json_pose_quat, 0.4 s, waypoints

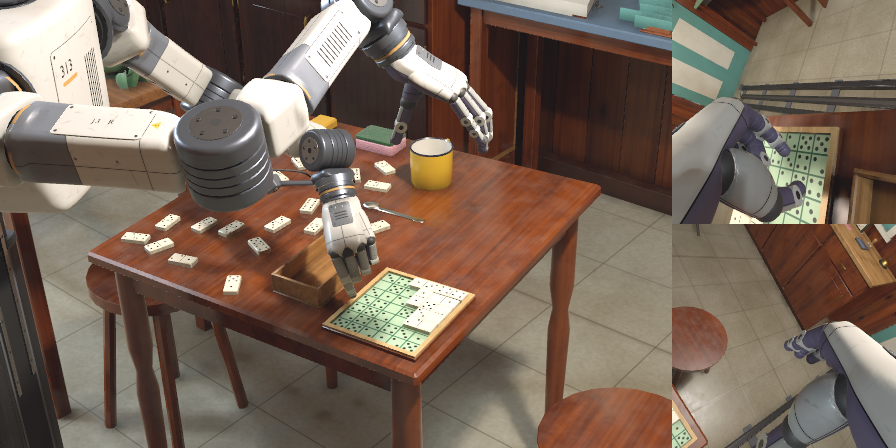R 625 17 375, 0 0 -100, 100 0 0, 96, tips 15 -12 123, 21 106 124, 4 106 125, -13 107 122, -28 104 102. L 477 118 63, 19 -1 -98, -21 98 -5, 16, tips 15 -24 124, 15 -67 125, 6 -44 73, -10 -40 65, -21 -39 59. Base. Camera 687 -1289 983, -14 86 -49, 99 13 -5
{"right": {"position": [0.625, 0.017, 0.375], "rotation": [0.000, -0.707, -0.707, 0.000], "gripper": 0.096, "thumb": [0.015, -0.012, 0.123], "index": [0.021, 0.106, 0.124], "middle": [0.004, 0.106, 0.125], "ring": [-0.013, 0.107, 0.122], "little": [-0.028, 0.104, 0.102]}, "left": {"position": [0.477, 0.118, 0.063], "rotation": [0.092, -0.109, 0.990, -0.017], "gripper": 0.016, "thumb": [0.015, -0.024, 0.124], "index": [0.015, -0.067, 0.125], "middle": [0.006, -0.044, 0.073], "ring": [-0.010, -0.040, 0.065], "little": [-0.021, -0.039, 0.059]}, "base": [0.000, 0.000, 0.000]}

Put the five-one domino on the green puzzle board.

{"left": {"position": [0.413, 0.140, 0.066], "rotation": [0.055, 0.150, 0.987, -0.032], "gripper": 0.020, "thumb": [0.015, -0.022, 0.125], "index": [0.015, -0.070, 0.126], "middle": [0.007, -0.044, 0.075], "ring": [-0.010, -0.040, 0.066], "little": [-0.021, -0.039, 0.060]}}
